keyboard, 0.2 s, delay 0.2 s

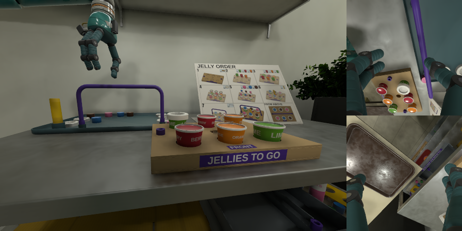R 371 -120 1, 0 100 0, -73 0 68, 126, tips 0 -75 146, 12 74 147, -12 74 147. L -204 -76 389, 0 99 -12, 18 12 98, 67, tips 0 43 146, 12 -41 146, -12 -41 147. Base. Head 43 9. Camera 121, 0 16 99, 100 0 0

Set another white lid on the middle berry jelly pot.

L> a43 r6 w17 i1 e2
